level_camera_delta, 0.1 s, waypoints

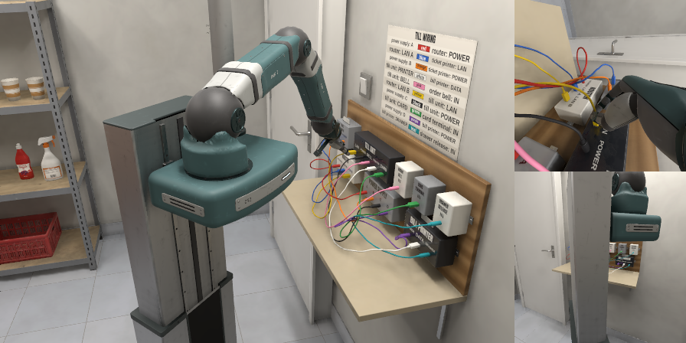R 303 582 1427, 69 70 16, -23 1 97, 0, tips 17 40 122, 16 55 124, 7 43 69. Base. Camera 1664, -1 41 91, 100 3 0

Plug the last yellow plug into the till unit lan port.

R507500501500500500500t501522491i504477488m500500497 B500500500
